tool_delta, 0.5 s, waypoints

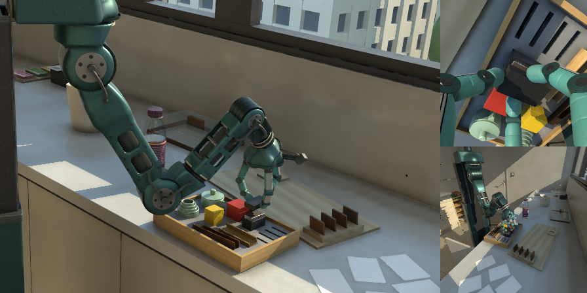R 146 692 1513, 1 100 1, -72 1 -70, 30, tips 0 -20 150, 22 13 152, -21 12 152. Base. Camera 1663, 2 35 94, 100 -7 0

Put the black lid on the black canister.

R499505500499500500485t500506497i484492493m515493493 B500500500
